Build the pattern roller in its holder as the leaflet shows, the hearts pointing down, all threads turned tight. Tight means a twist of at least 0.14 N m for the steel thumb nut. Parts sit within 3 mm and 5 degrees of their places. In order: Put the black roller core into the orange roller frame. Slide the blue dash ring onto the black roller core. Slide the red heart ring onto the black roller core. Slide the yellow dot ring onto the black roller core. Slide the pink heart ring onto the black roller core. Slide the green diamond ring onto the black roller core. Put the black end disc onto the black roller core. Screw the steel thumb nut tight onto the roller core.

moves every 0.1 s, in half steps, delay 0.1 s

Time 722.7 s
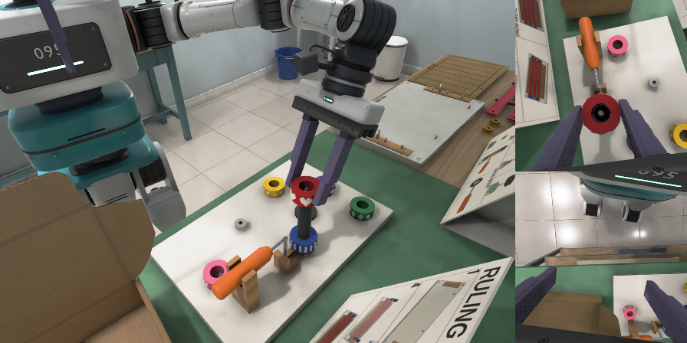C539 R409546367500600500585500553128e339493343 L516595349470592476438500578053e511540436

L500506500
L500506500
L500506500
L500506500
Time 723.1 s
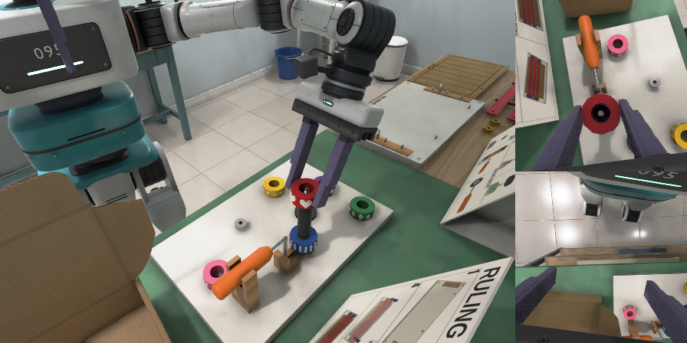C539 R409546367500600500585500553128e339493343 L516596349470592476438500578053e511541436

L500504500
hold
hold
L501514502
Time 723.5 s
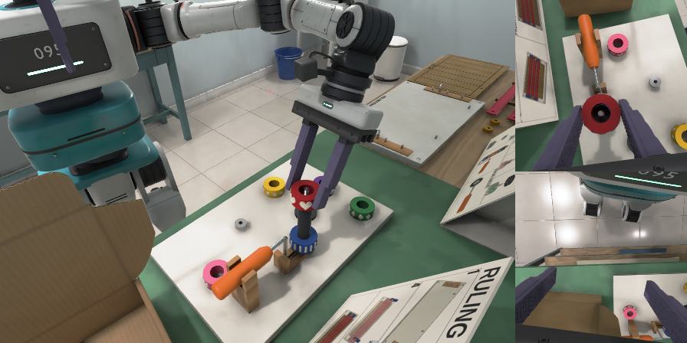C539 R409546367500600500585500553128e340493343 L516597349470592476438500578053e511541436

L500532500
L500548500
L502556499
L500560500
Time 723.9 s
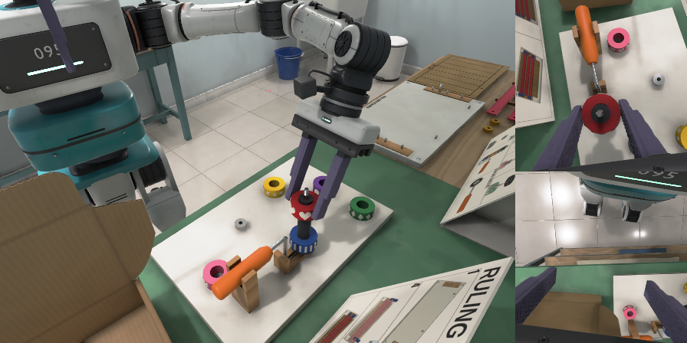C539 R409546367500600500585500553128e340493343 L516606349470592476438500578053e511545437

L500560500e502520499
L500552500e501518502
L499542498e500518500
L499528498e499510498
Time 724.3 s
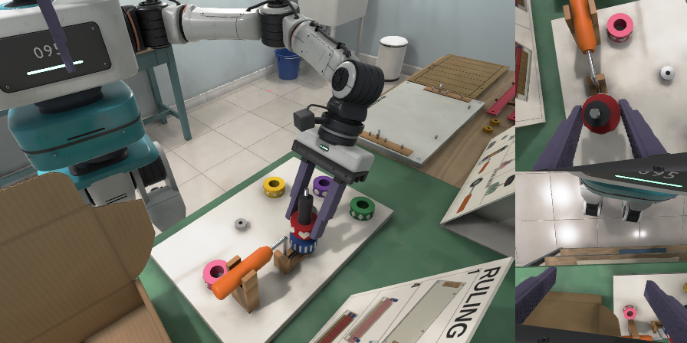C539 R409546367500600500585500553128e339493342 L516618349470592476438500578053e511550436

L500516500500500500513e499502498
hold
hold
hold
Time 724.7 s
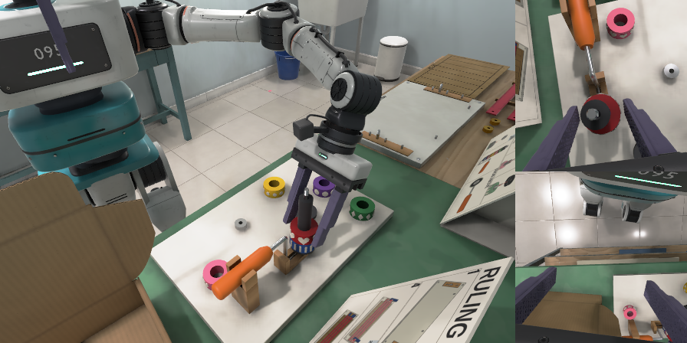C539 R409546367500600500585500553128e340494343 L516620349470592476438500578066e511550436

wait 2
L514496510500500500508
L527490522
L542482539
L546478556
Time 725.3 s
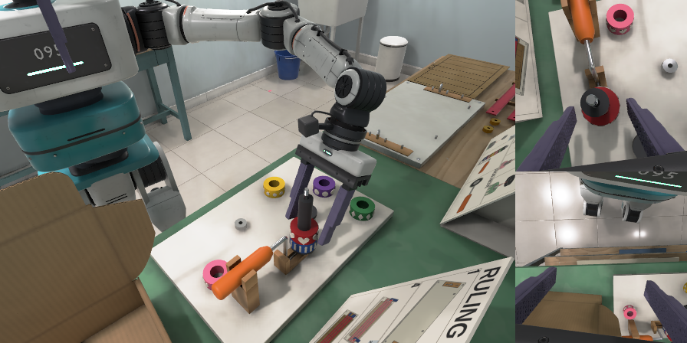C539 R409546367500600500585500553128e340494343 L520618353470592476438500578074e512550439

L517486574
L477498584
L454504585
L446508581e497496599
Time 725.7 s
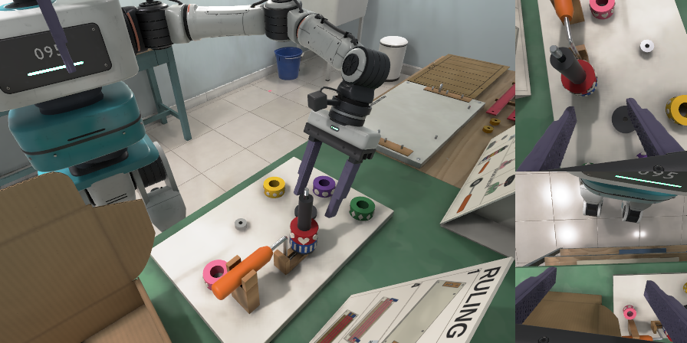C539 R409546367500600500585500553128e340494343 L521616369470592475438501578074e515550459

L443510580
L442510581
L447516575
L454522563
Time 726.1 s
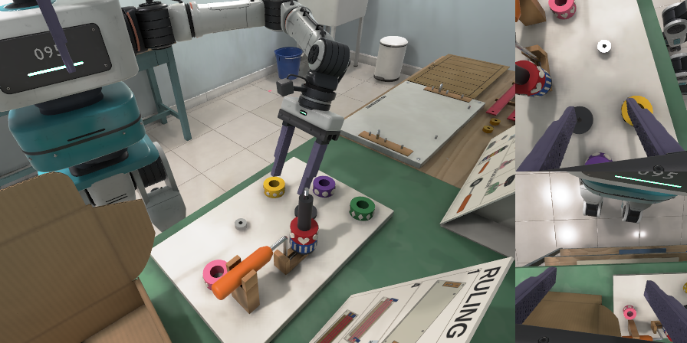C539 R409546367500600500585500553128e340494343 L509618386471592475437501578074e512550478

L471526539
L488528518
L496518505
L498506501
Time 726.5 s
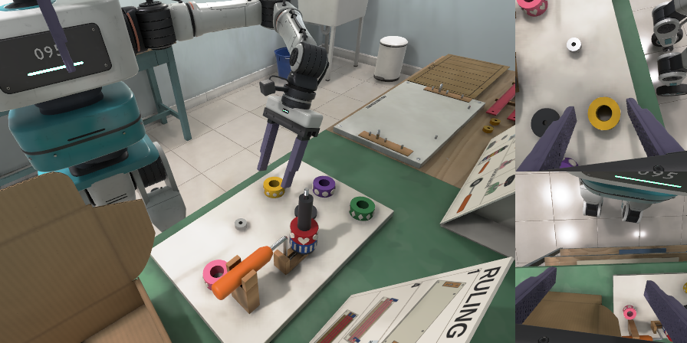C539 R409546367500600500585500553128e340494343 L504624394470592475438501578074e511552484

hold
hold
L500510500
L500520500
L500528500
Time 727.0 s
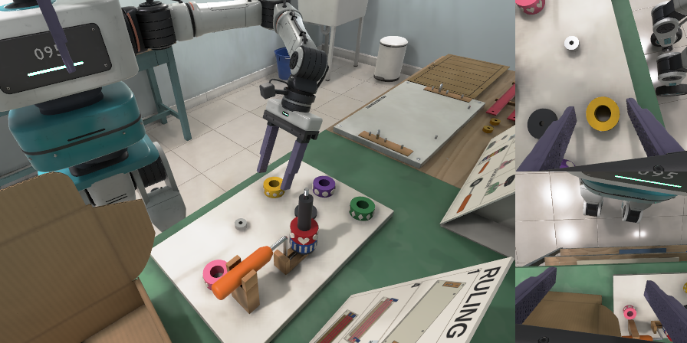C539 R409546367500600500585500553128e340494343 L504625394470592476438500578074e511552483

L500530500
L500526500
L500518500
L500510500
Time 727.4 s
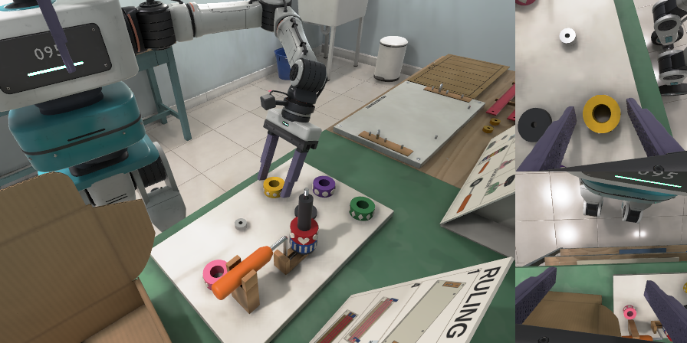C539 R409546367500600500585500553128e340494343 L504631394470592476438500578074e511553482

hold
hold
hold
L500500500500500500469
hold
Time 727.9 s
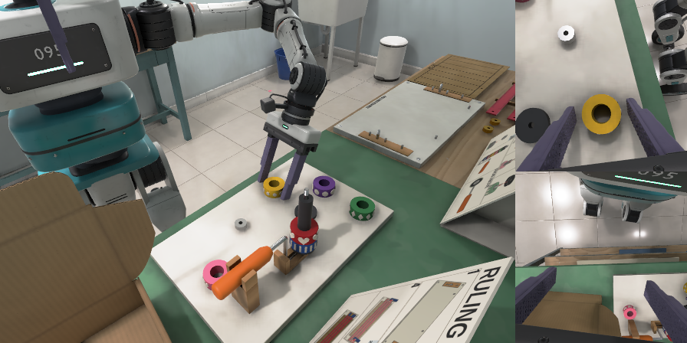C539 R409546367500600500585500553128e340494343 L504632394470592476438500578074e511553482

hold
hold
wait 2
L500490500
L502472499
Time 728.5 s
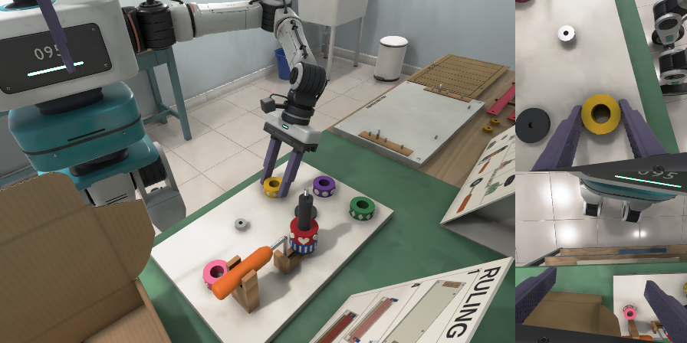C539 R409546367500600500585500553128e340494343 L504632394470592476438500578052e511553482

L504452488
L507434471
L512424453e509478457
L517422440
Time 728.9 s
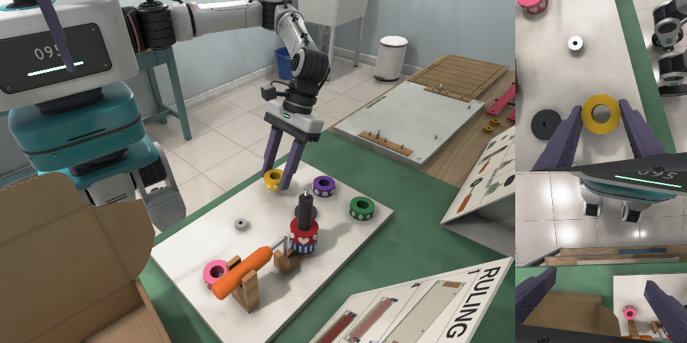C539 R409546367500600500585500553128e340493343 L505620390470592476438500578052e512550478

L518424434
L518426434
L520424433
L518424432
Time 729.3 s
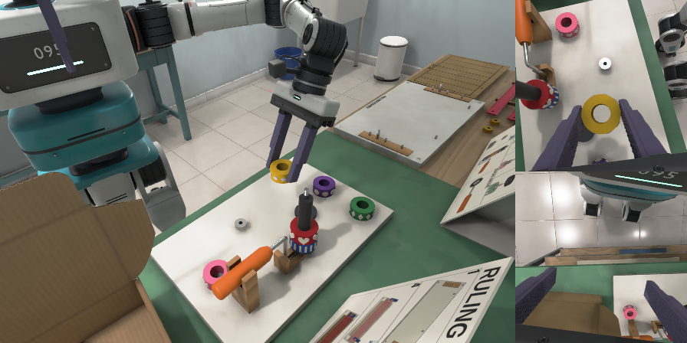C539 R409546367500600500585500553128e340493343 L509603375469592476438500578052e514545463

L517428430
L521434428e491464419
L523454424
L522482422
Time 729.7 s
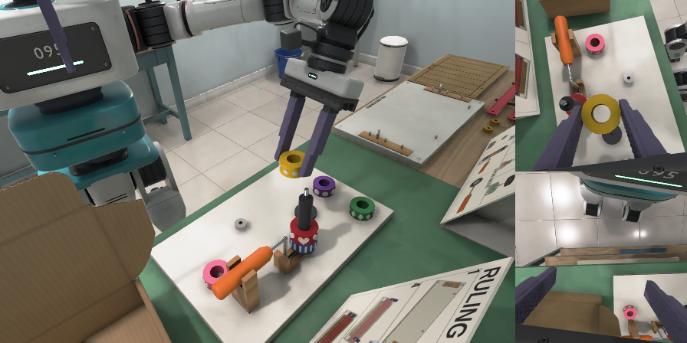C539 R409546367500600500585500553128e340493343 L513588360469592476438500578052e512538444

L517512437
L512530468
L506534491
L502528499
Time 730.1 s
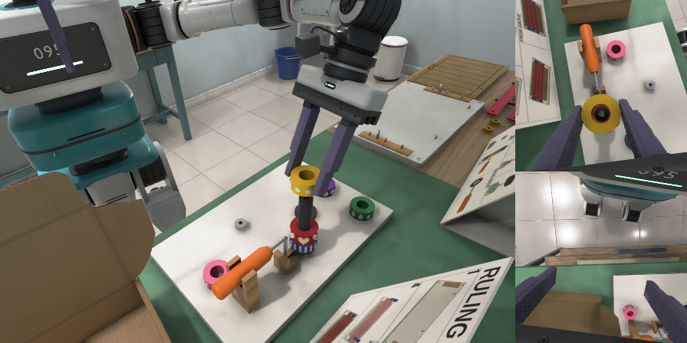C539 R409546367500600500585500553128e340493343 L516591349469592476438500578052e510540435

L500520500
L500512500
hold
hold
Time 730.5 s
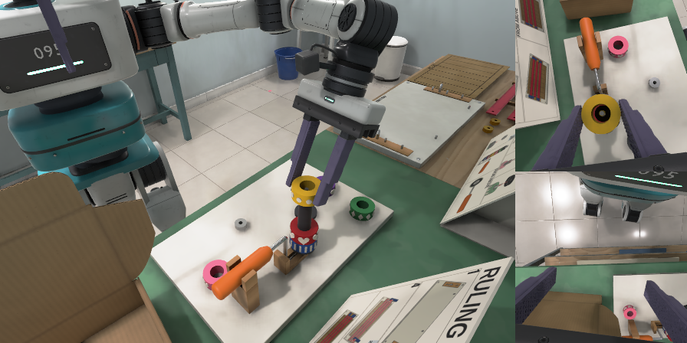C539 R409546367500600500585500553128e339493343 L516595349470592476438500578052e511541436

hold
L500502500
hold
hold
hold
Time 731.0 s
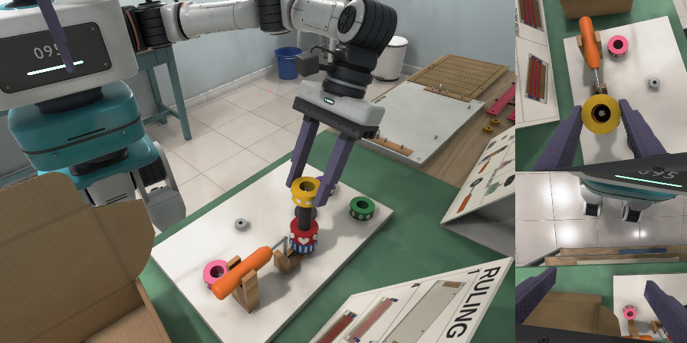C539 R409546367500600500585500553128e339493343 L516595349470592476438500578052e511541436

L498502501
L498504501
L500506500
L500506500
L500506500
